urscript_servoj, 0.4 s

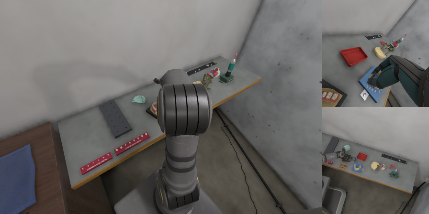R joints 23 6 -15 119 -43 30 83, 379 -303 85, 16 1 -99, 10 -100 1, 3, tips 13 28 104, 13 50 105, 6 37 53. Torso joints 457. Base. Head -39 48. Camera 0 108 608, 52 -43 -74, -63 -78 0
servoj([0.3985, 0.0963, -0.2539, 2.0780, -0.7493, 0.5259, 1.4534])
rq_move(244)
set_thumb([0.013, 0.028, 0.104])
set_index([0.013, 0.050, 0.105])
set_middle([0.006, 0.037, 0.053])
set_torso([0.457])
set_base([0.000, 0.000, 0.0000])
set_head([-0.6823, 0.8303])

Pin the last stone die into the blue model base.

servoj([0.4458, 0.1625, -0.3061, 2.1128, -0.7840, 0.3784, 1.4384])
rq_move(253)
set_thumb([0.014, 0.036, 0.102])
set_index([0.014, 0.042, 0.102])
set_base([0.000, 0.000, -0.0001])
